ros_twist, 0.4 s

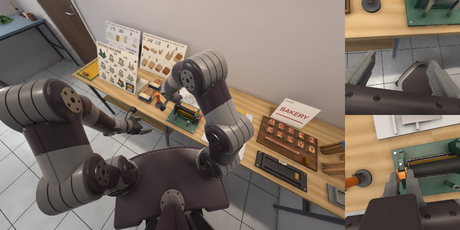R 455 -102 143, 33 -26 -91, -62 -79 0, 17. L 326 111 131, 36 -50 -79, -80 -60 1, 94. Base. Camera 8 -9 748, 50 -7 -86, -15 -99 0

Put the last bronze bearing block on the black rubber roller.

right_twist: {linear: {x: -0.001, y: -0.002, z: -0.045}, angular: {x: 0.00, y: 0.00, z: 0.00}}
right_gripper: {position: 0.000}
left_twist: {linear: {x: 0.000, y: 0.000, z: 0.000}, angular: {x: 0.00, y: 0.00, z: 0.00}}
left_gripper: {position: 0.094}
cmd_vel: {linear: {x: 0.000, y: 0.000}, angular: {z: 0.000}}
